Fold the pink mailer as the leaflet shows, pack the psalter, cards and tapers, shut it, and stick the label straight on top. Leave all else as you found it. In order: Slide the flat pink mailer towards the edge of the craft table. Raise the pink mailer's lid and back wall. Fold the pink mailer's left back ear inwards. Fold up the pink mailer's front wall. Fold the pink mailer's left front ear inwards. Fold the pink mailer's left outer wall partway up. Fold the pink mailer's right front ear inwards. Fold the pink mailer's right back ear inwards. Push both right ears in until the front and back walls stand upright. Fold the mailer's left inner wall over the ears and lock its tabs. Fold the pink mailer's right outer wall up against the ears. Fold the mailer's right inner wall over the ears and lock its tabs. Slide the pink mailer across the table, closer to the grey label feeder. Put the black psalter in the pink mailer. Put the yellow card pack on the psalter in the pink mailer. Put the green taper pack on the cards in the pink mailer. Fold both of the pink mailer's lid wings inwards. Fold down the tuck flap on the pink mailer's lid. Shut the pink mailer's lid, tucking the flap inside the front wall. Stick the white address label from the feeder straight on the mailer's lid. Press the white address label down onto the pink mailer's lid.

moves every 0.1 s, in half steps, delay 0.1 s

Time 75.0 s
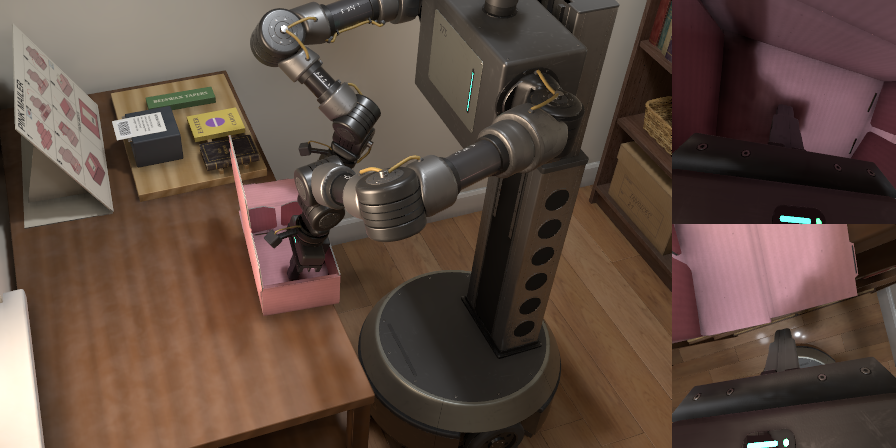C544 R488840613460591485476505597000e469739634 L478830552473596507476486596000e521732499

R475500494500502500500
R456494489
R459476486497502500500e483464531
R479460483494500499500e492454516
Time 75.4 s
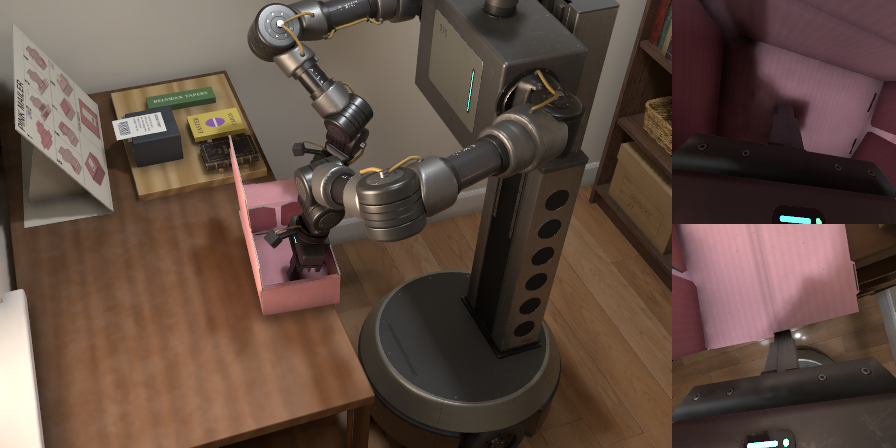C544 R483839612460591485477506597000e466736639 L478830552473596507476486596000e521732499

R493448475486500498500
R494448466478500494500 L503522500
R497460460467500490500
R492462450460500488500
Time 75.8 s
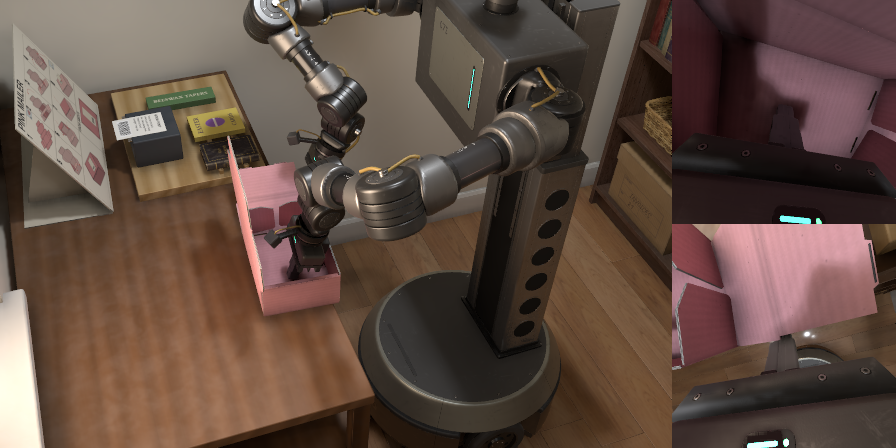C544 R483829607463589473477519595000e463729646 L478830552472596507476486596000e520732499

R488462451465500487500
R483458458474500490500
R481450469484498492500
R480444475491498495500
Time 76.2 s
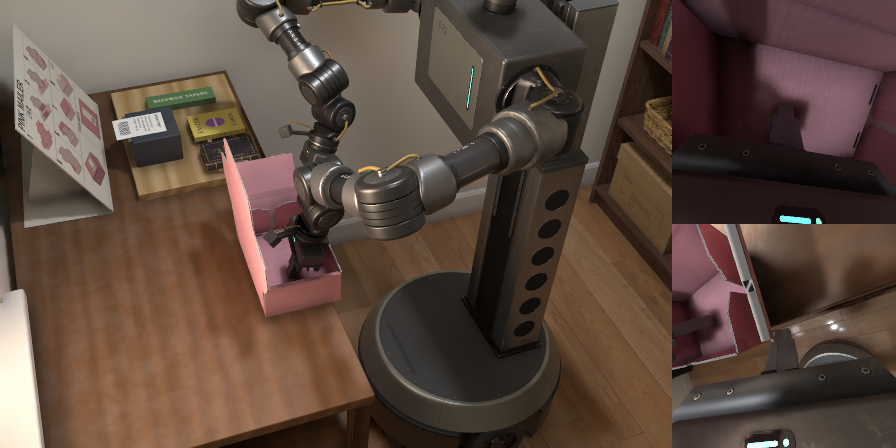C544 R481821600470585457479538590000e458729662 L477830552472596507476486596000e520732499

R479440479496498495500
R479444479499498496500e504444515
R476444476502498496500
R476446476502498496500
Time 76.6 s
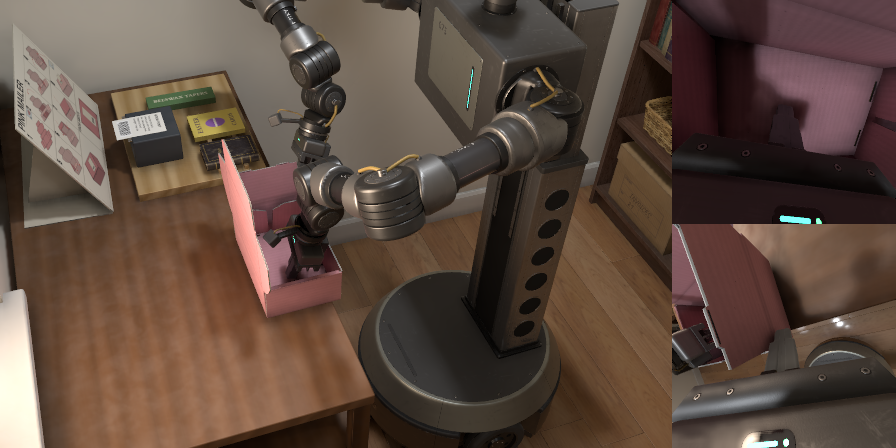C544 R477810596473586456479539590000e459719666 L477830552472596507476486596000e520732499

R478446474505498496500
R477452477
R487468483
hold
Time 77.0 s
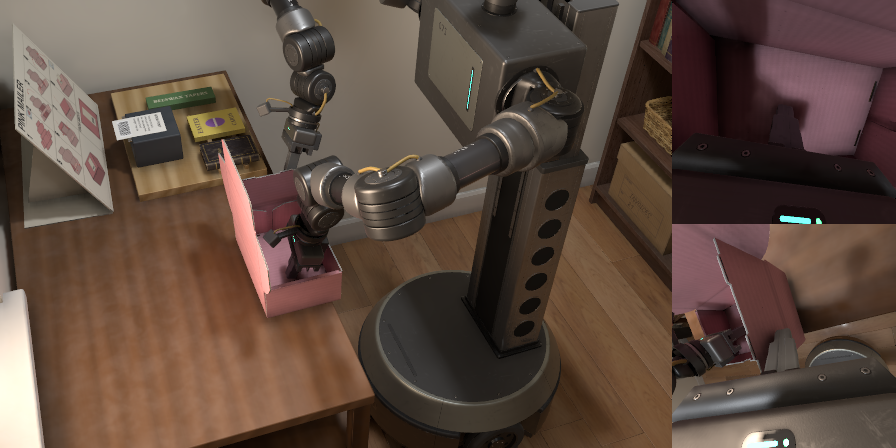C544 R473801592474587458478537590000e460711666 L477830552472596507476486596000e520732499

hold
hold
R480500493502494499519
R462500487502486499538
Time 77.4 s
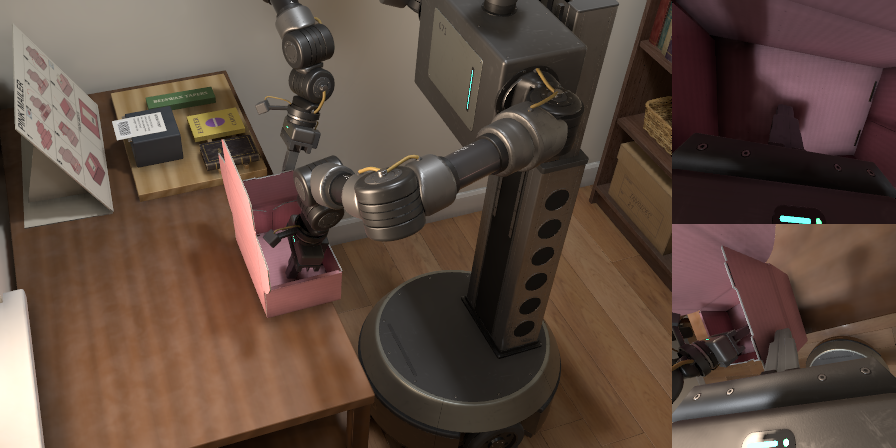C544 R472801592475587458477537590001e460711667 L477830552472596507476486596000e521732499

R453502481500484500500
R459506479499486498540e495514519
R472518476497492500529
R482530473494496499530
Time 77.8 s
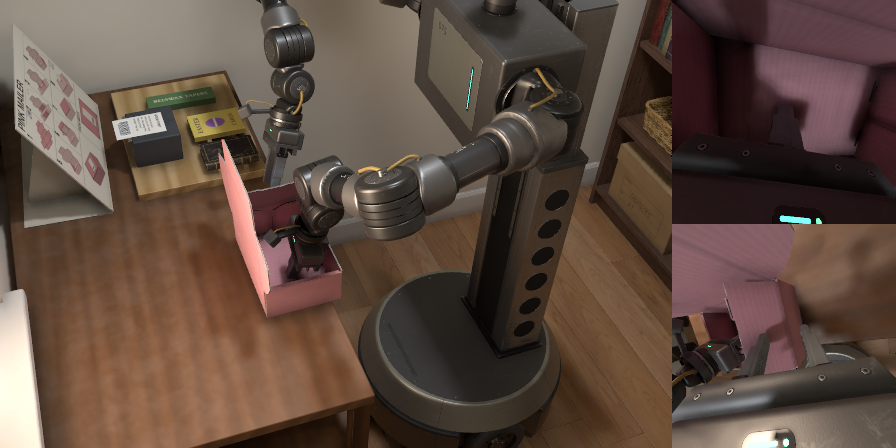C544 R464801588480587455469538587058e459714671 L477830552472596507476486596000e521732499

R491540472493498498500
R491542472492500496494
R494544472
R498542471500502500479
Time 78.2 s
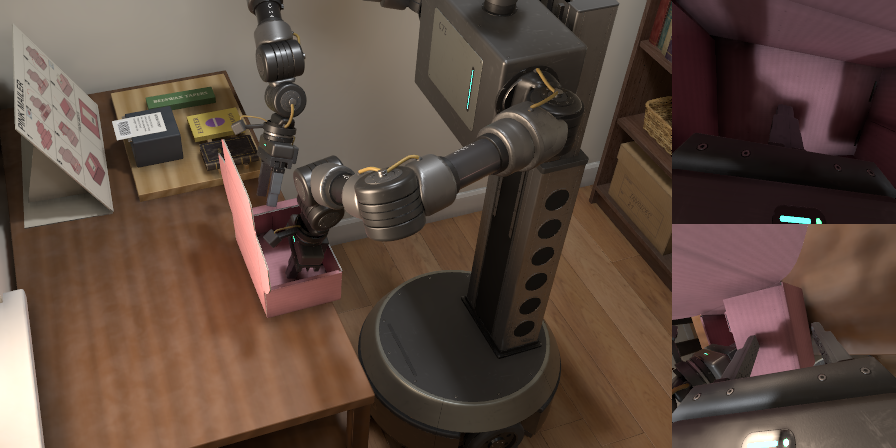C544 R463809583482585451469543585065e458723670 L477830552472596507476486596000e521732499

R501542479511502504500
R500544487522502509484
R498546497539500515500
R494550499552500518500e544482360
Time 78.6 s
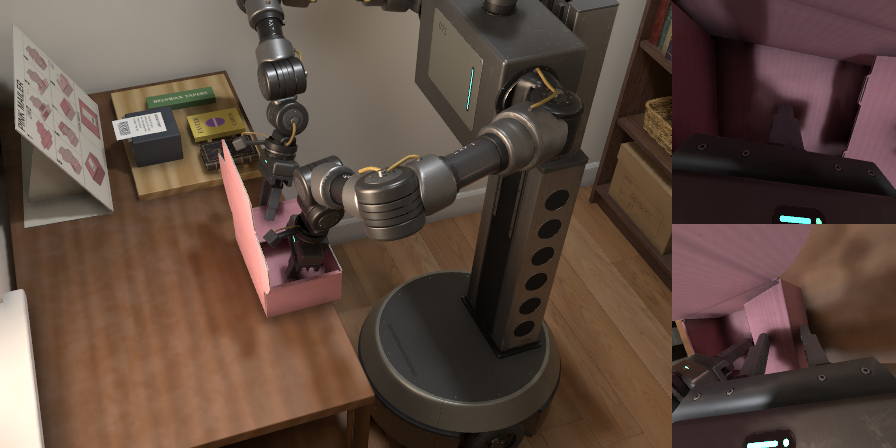C544 R463816581477590463468529590038e460724657 L477830552472596507476486596000e521732499

R493556498551500517500e549496367
R492552499541500514500
R494536502522500509500
R495518504508500504500
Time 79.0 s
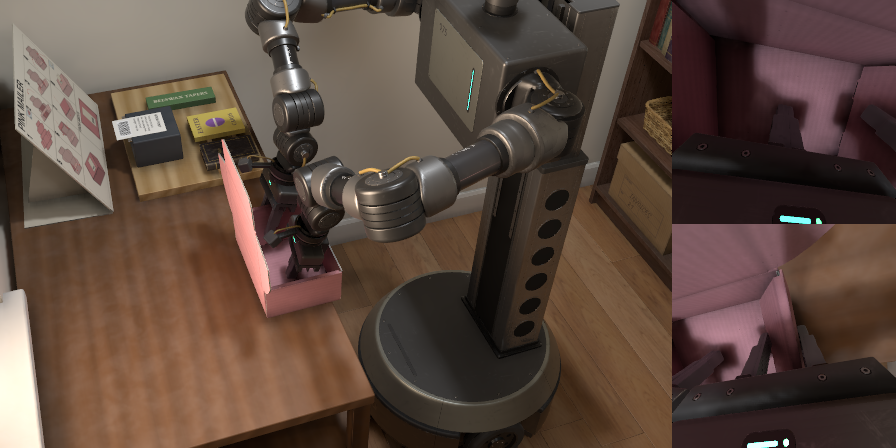C544 R462825581468594488466500594038e468725636 L477830552472596507476485596000e521732499

hold
hold
hold
R498504501500500500490
R496506505503500500478
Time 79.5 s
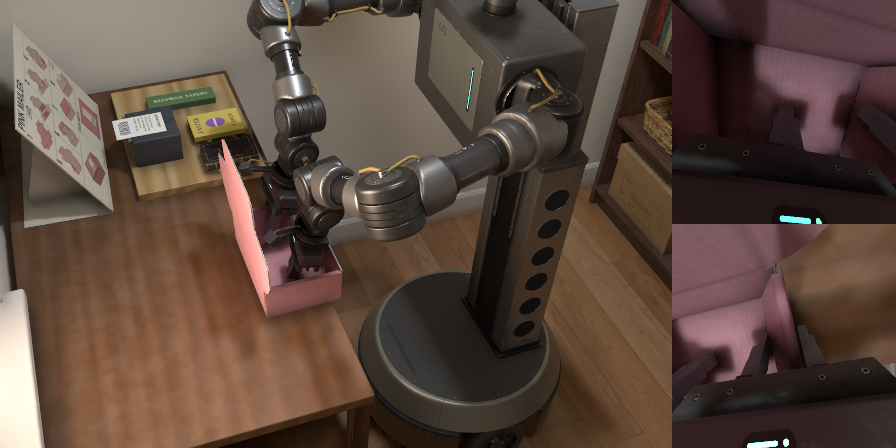C544 R462825581468594488466500594038e468725636 L477830552472596507476485596000e521732499

R494510512510500503500
R492510516514500505500
R492510516514500505500
R492510516512502503490
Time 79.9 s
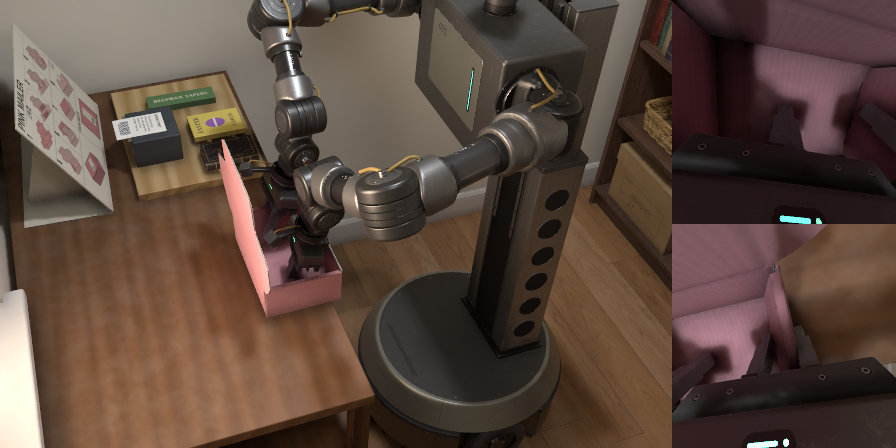C544 R462825582467594490466498594029e468725635 L477830552472596507476485596000e521732499

R492512516512502503490
R492512516512500503490
R492514516
hold
